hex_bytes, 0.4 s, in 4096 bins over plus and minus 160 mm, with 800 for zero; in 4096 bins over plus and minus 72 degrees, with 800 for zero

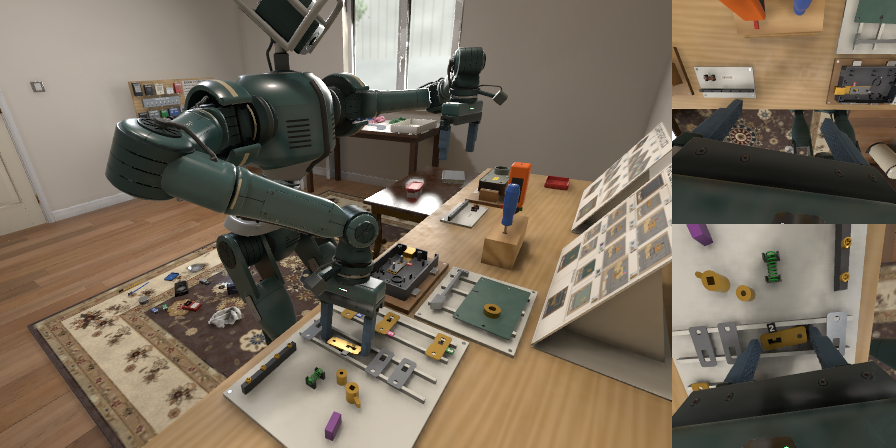R 2 439 464, -10 98 -16, -87 -1 50, 68. L 307 209 883, -1 100 1, -77 0 -64, 110. Base. Camera 454, -1 42 91, 100 3 0

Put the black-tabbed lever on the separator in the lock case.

8087FC80B8047F2800BE5800800800800800800000800800800
